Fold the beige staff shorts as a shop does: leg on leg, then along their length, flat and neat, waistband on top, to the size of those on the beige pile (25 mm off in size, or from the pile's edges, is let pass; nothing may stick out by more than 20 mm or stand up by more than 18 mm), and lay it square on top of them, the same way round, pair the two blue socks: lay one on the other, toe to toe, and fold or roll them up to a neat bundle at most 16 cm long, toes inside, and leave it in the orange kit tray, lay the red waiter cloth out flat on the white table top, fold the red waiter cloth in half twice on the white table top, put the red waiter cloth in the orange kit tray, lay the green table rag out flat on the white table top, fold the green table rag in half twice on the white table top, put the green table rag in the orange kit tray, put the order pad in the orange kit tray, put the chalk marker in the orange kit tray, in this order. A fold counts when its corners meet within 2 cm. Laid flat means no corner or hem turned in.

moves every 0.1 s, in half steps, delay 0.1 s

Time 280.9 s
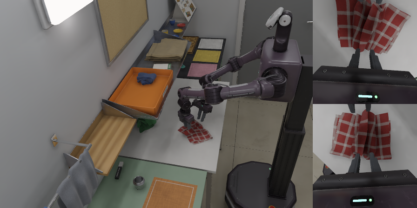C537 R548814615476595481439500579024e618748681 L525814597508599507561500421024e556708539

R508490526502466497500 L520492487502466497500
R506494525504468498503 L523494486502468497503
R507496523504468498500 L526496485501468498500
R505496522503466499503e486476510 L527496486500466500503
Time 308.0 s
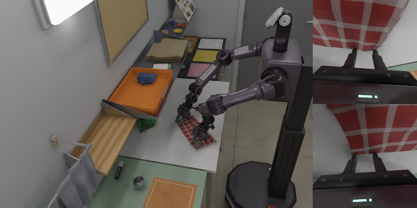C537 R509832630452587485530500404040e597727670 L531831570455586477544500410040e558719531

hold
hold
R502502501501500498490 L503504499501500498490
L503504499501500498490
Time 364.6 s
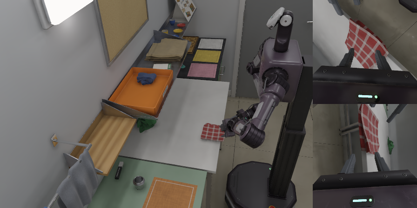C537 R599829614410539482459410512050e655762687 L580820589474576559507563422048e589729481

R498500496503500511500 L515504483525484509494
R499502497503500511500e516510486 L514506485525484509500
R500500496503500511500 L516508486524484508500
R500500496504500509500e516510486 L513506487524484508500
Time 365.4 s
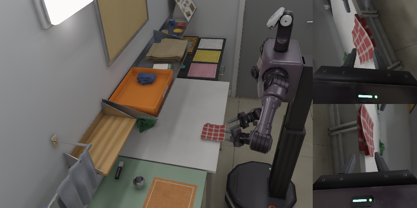C537 R597830612405525483473404508050e662767680 L586823582451547573515587453042e599739480

R498500496503500511500 L506510494525484509500
R499502497504500509500e513508482 L503512495525484509500
R498500496504500509500 L502512497524484508500
R500500496503500511500e513508482 L504514498524482508500
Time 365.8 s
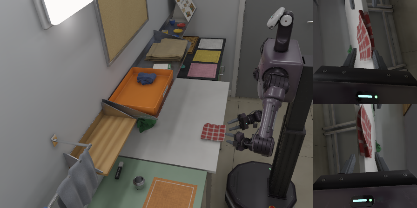C537 R597830611403519484480402506050e665769676 L586826580440530574514595473042e605749485

R500500496503500511500 L504516498524482508500e553550533
R499500497504500509500e513506482 L504516498522486506500e559542530
R499500497502500508500 L504514498518488504500e556534528
R499502497501500506500e514504490 L503510499514490504500e543524522
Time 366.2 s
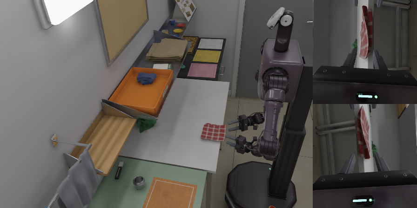C537 R596831610402512484488401503050e667770672 L587829580430514570511599491042e615759492

Re513502494 L503506499508494503500e529516513
hold
hold
hold
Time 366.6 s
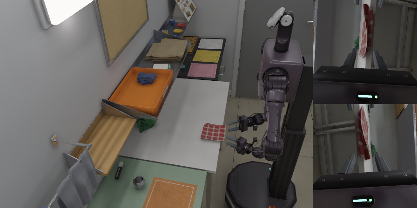C537 R596831609402510484489401503050e669771670 L587831580427510568510599497042e622763495

hold
L502500501
R503500502 L500502500
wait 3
R489500498e505500496 L494500510e507504504
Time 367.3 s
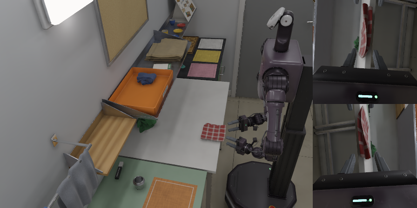C537 R596831610402510484489401503050e669771670 L587831579427510568510599497042e622763495

R477500495e509502494 L486504519e512506507
R473500495e508502491 L481506523
R475500494e505502491 L482504522
R482502496e501502494 L486500515
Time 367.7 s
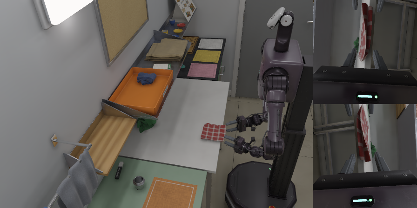C537 R592831609402510484489401503050e671771669 L584832583427510568510599497042e623764497

R489502498 L492500509
R496500500
hold
R503498499499500502500
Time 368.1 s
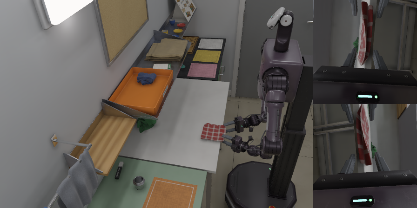C537 R589832608402510484489401503050e671771668 L581832585427510568510599497042e622764498

hold
hold
R502498501500500500480 L500498500500500500488
hold
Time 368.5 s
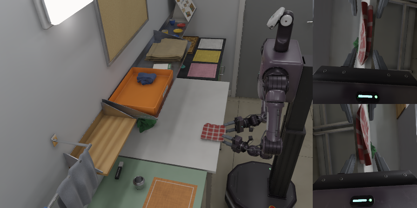C537 R589832608402509484490401503050e671772668 L581832585427510568510599497042e622764498

hold
hold
hold
hold
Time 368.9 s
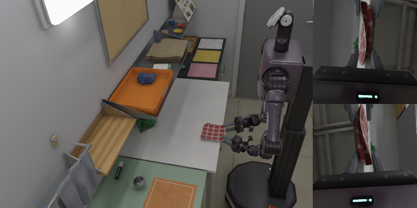C537 R589832608402510484490401503030e671771668 L581832585427510568511599497030e622764498

hold
hold
R500500500500500500490 L502500501500500500486
R500500500500500500490
R503500499502500501496
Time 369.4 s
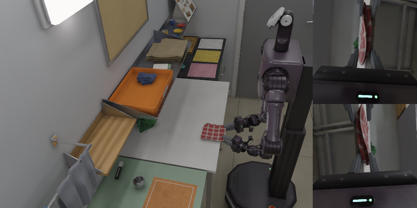C537 R589832608402510484490401503020e671771668 L581832585428510568511599497030e622764498

R503500499 L503498499
hold
hold
hold
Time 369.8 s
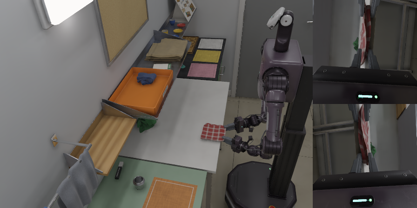C537 R589832608402509484490401503016e671772668 L581832585427510568511599497016e622764498

hold
R502498501500500500492 L502500501500500500484
R502500501500500500492
R503500499500500500495
hold
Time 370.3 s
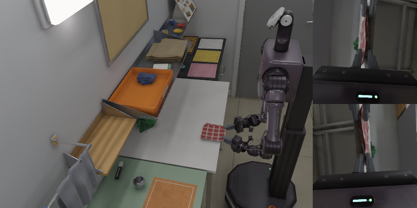C537 R589832608402510484490401503006e671772668 L581832585428510568511599497006e622764498

hold
hold
hold
hold
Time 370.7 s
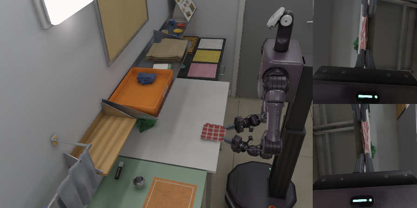C537 R589832608402510484490401503004e671772668 L581832585427510568511599497003e622764498

hold
R502500501
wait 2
R502494501499500497500 L503494499499500497500
R500488500497500493500 L503488499497500493500
R499478502494500487500 L499478502496500488500
R498470503494500480500 L496468502495500481500
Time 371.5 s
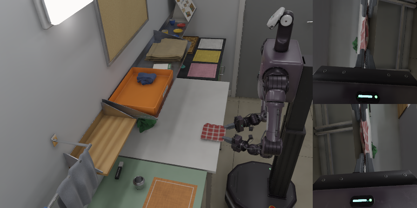C537 R589830608402513484486401504004e671771670 L581831585428514568514599495003e621763496

R496462502493498477500 L494460501493500477500
R492458502492498474500 L493458503492500474500
R492458502492500474500 L491458504492500474500
R488458504492500474500 L488458504492500474500
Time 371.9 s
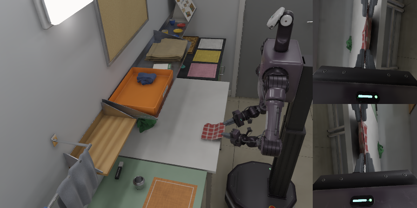C537 R587822609406530482468406509004e671766681 L580822586432530566532594490003e615754486

R482458506492500474500 L485458505492502474500
R480460506491500476500 L479460508492502474500
R476462509491500476500 L473462509493500477500
R473462509491500476500 L473462509493500477500
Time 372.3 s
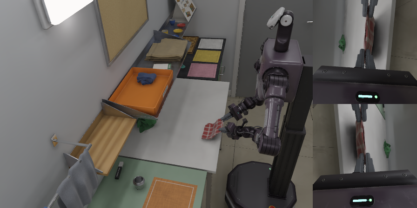C537 R583813610414546480451414515004e669760690 L575813587439547564550585485003e609744479

R471464508493500477500 L473462509493500477500
R471464508493498477500 L470464510493500477500
R470466510493498477500 L470466510494500475500
R469466509493500477500 L470468510494502475500
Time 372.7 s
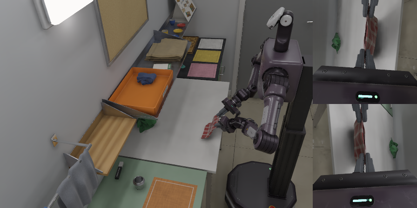C537 R576805612423560477436426519004e665755696 L568806589448560561564575481003e603736476

R470466507493500477500 L470468510493502477500
R471466508493498477500e468484513 L470468510492500479500
R470470510492498479500 L470470510492500479500
R469472512494500480500 L468470511493500477500
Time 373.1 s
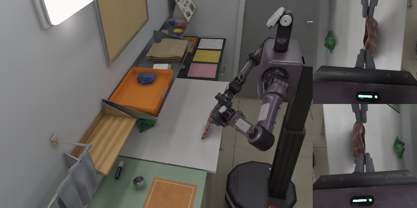C537 R568798614434570473425438523004e659750701 L561799592459571558575562477003e597729476

R467476512495500478500 L466474509493500477500
R465480511495500478500 L464480508492500479500
R464488513495500478500 L465486511494500480500
R462492512495500478500 L462490512494500480500
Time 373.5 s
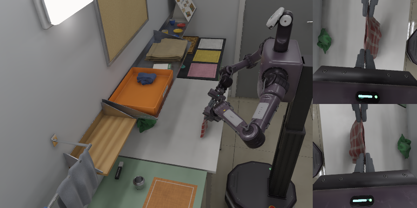C537 R560793617445578470417451526004e649753697 L553793594471579555584548475003e589729481

R462492512495500481500 L462492512494502482500e456502541
R462494512494498482500 L461494514494502482500e458502542
R459496512494498482500 L459494512493500484500
R457494513496500483500e442478488 L458496514495500485500
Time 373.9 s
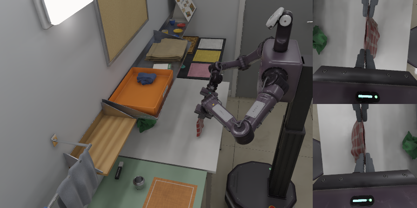C537 R551792620457584467410465527004e636753692 L543792597483584551590535473003e580730489

R461494514497500486500e446468497 L459496512497500486500
R465496511497500489500e454464502 L465496511496498488500
R476498509497500493500e466470502 L476496509497498493500
R485498505498500496500e478480501 L487498506498500496500
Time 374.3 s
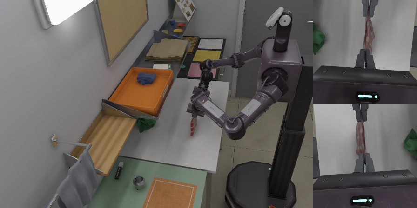C537 R542791622465587464407475528004e625747690 L534792600491587549593525472003e573731498

R495498504e487488499 L494498501
hold
hold
hold
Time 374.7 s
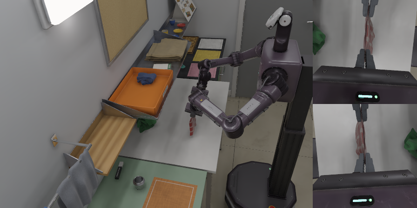C537 R540791623467587464407476528004e622744691 L533791600492587548593524472003e572731500

hold
hold
hold
hold
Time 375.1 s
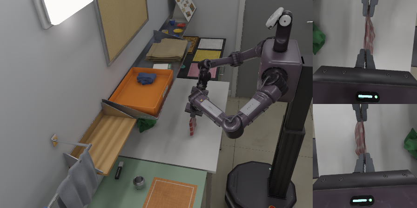C537 R540791623466587464407476528004e622744691 L533792600492587548593524472003e572731500

hold
hold
hold
hold
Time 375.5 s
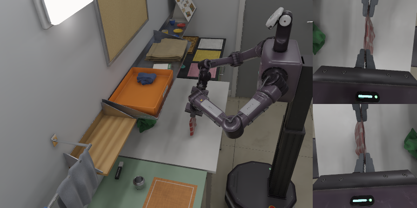C537 R540791623466587464407476528004e622744691 L533792600492587548593524472003e572731500

hold
hold
hold
hold
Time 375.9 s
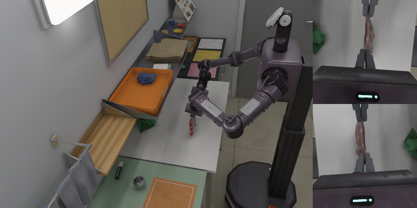C537 R540791623466587464407476528004e622744691 L533792600492587548593524472003e572731500

hold
hold
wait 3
R503502499502500501500 L502502501502500501500
R502508501502500504500 L502508501502500504500
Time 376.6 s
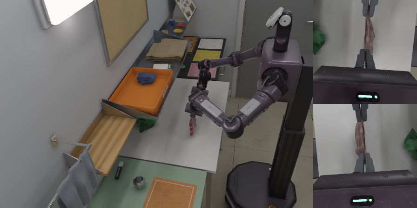C537 R540791623466587464407476528004e622744691 L533792600492587548593524472003e572731500

R503516499503500511500 L503516499503500511500
R506522499504500517500 L506522499504500517500
R513524498506500520500 L513524498506500520500
R521522497507500523500 L521522497507500523500
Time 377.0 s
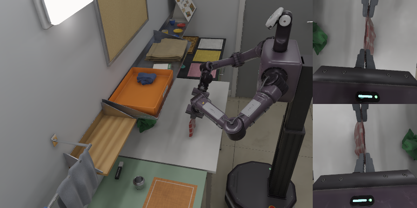C537 R540795623460585466409468527004e626746692 L533795600485585550591532472003e575732498

R529518495505500522500 L529520492507500523500
R533516492505500519500 L532516489506500520500
R534516491506500518500 L534514491506500518500
R532516489504500517500 L533514492505500515500
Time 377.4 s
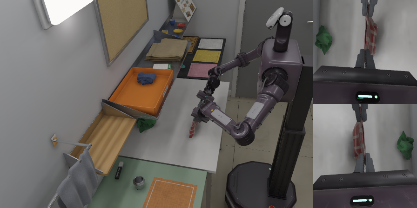C537 R545799621447579470415453525004e637749696 L538800598472579554584547474003e582734490

R531516491503500514500 L531516491504500512500
R530516493503500514500 L531518491504500512500
R530518493503500511500 L529518492504500512500
R529520492503500511500 L529520492503500511500
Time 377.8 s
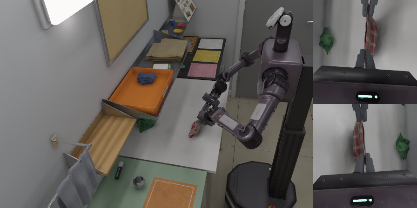C537 R552803619439574472421443523004e646750699 L545804596464574557579556476003e588734484

R526522492503500511500 L526522492503500511500
R526524492504500509500 L528524494504500509500
R528524494502502508500 L528524494503500507500
R528524494501502506500 L526524492501500506500
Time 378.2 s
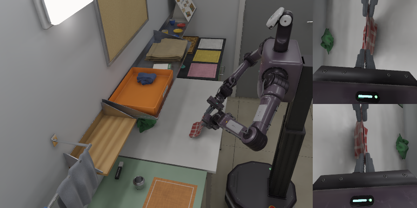C537 R558808618434570474425438522004e651751700 L550809595459570558575562477003e593735482

R526522492501500506500 L526524492501500506500
R526524492 L526524495501500506500
R526524492501500506500 L526524495502500504500
R525524494 L526524492502500504500
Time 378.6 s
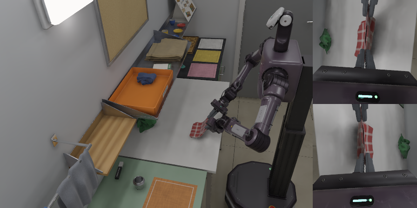C537 R563814616431568475427435522004e654752699 L556814593457568559572565478003e596737481

R526524492501500503500 L526524492
R526524492501500503500 L525524494501498503500
R525524494500500504500 L525524494501498503500
R525526494 L526524492500500504500
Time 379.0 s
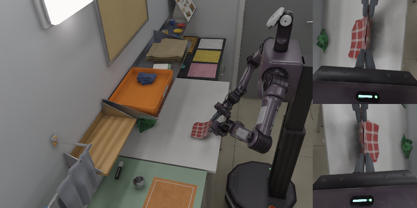C537 R568819614430567475429433521004e657754697 L561820592455567559571567479003e599740481

R525526494501500503500 L526524492
R526526492502500504500 L526526492501500503500
R526524492 L526526492502500504500
R527522491501500503500 L525522494
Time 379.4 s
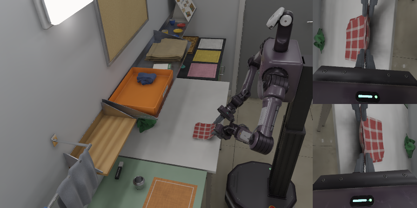C537 R574825613428565476430431521004e659756695 L566826590454566559570568479003e601742482

R525518494 L525516494e502506504
R525512494 L525512494
R518506494 L518506494
R511502497 L512502496
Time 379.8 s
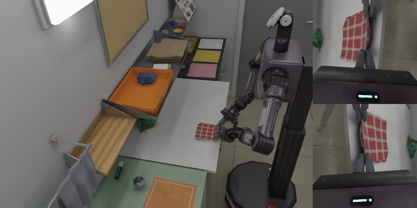C537 R579830611428565476431431521004e661758693 L571830588453565560569569479003e603744482

L508500498
L504500500
R503500499
hold
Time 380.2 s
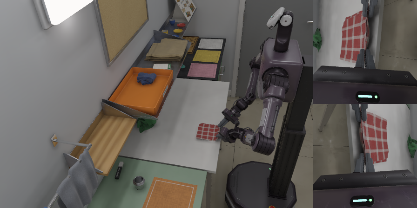C537 R580830611427564476431430521004e662758693 L573830588453565560569569479003e603744482

R503500499500500500512 L502500501500500500513
hold
L500498500
R500500500
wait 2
R503502499501500498505 L504504500498500499505
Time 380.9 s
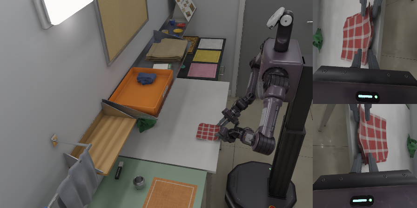C537 R580829611427564476432430521015e661758693 L572829588453564560569570480015e603744482

R500498500 L502500501
R500498500 L502500501
R499496502e491496506 L500498500
L499496502
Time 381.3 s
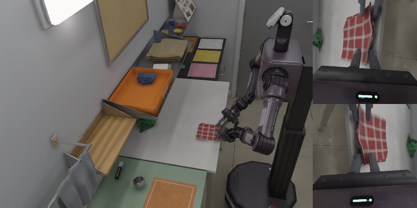C537 R579829611428565476431431521020e661758693 L572829588453565560569569479020e603744482

R503494499 L504496500
R512494496 L514496497
R522494495 L523496493494496501500
R528494494503502499525 L526492492490490505525
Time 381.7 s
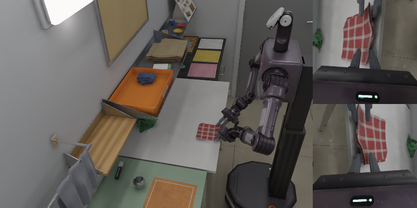C537 R580828611428565476431431521020e661758694 L573829588453565560569569479020e603744481

R528492494503504499500 L526490495484484507500
R523490493503504499540 L524490496480480506540
R517492496503502499540 L515490498479476508540
R511492497500500500532 L511494497480478506500
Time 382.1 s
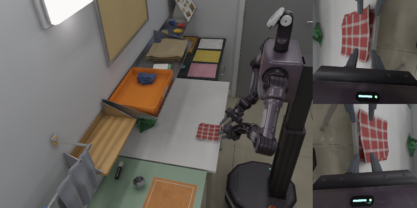C537 R586827609428566479431431521035e663758693 L578827586445569547569569479040e607749484

L508498498486486503500
L506500499
R503500499
hold
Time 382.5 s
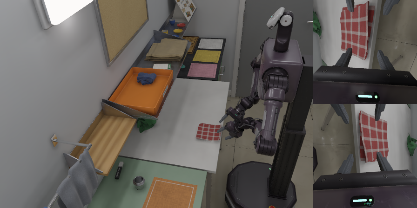C537 R587826609428566479431431521060e664758693 L580826586439572533569569479066e611756490

hold
hold
hold
hold
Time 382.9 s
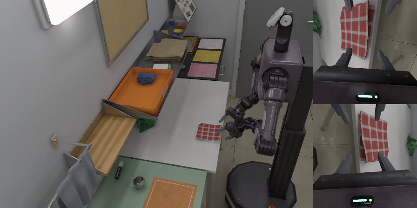C537 R587826609428566479431431521067e664758693 L579826586438571533569569479066e611756490

hold
hold
hold
hold
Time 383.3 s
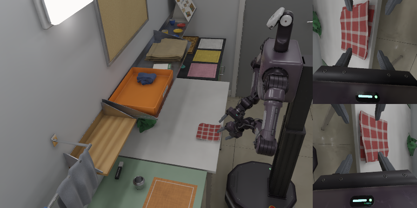C537 R587826609428566479431431521067e664758693 L579826586438571533569569479066e611756490

hold
hold
hold
hold
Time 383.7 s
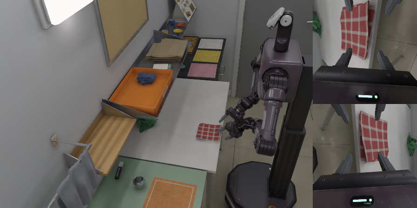C537 R587826609428566479431431521067e664758693 L579826586438571533569569479066e611756490

hold
hold
hold
hold
